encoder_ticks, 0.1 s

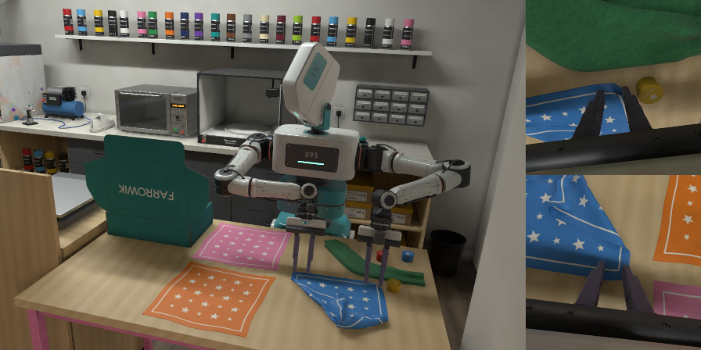R joints 78 9 -90 102 -133 90 88, 489 45 19, 52 5 -85, 9 -100 0, 32. L joints 99 62 -108 117 -107 69 -120, 479 275 20, 31 0 -95, 0 100 0, 33. Torso joints 317. Base. Camera 1704 224 747, -92 -24 -32, -27 96 4
2938,2146,1027,3212,530,3072,3050,32,3178,2750,819,3383,836,2837,677,33,317,0,0,2048

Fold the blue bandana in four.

2938,2146,1027,3212,531,3072,3050,32,3174,2749,817,3382,832,2834,678,33,317,0,0,2048
